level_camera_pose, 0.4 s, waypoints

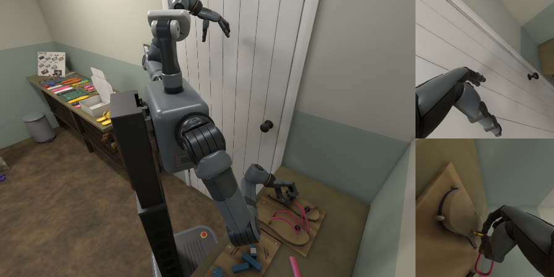R 361 808 614, 42 65 -64, 89 -13 44, 0, tips 17 36 107, 25 54 109, 6 44 67, -13 42 60. L 32 189 1116, 19 95 27, -98 19 2, 96, tips 17 13 122, 29 -106 123, 6 -107 125, -18 -107 121. Base. Camera 848, -2 58 81, 100 3 0
R590702403542565436589487544000t500500500i500500500m500500500r500500500 L508547529519595527402519502096t500500500i500500500m500500500r500500500 B500500500

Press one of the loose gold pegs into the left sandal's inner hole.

R589703404541565436589487544000t500503499i500496498m500500499
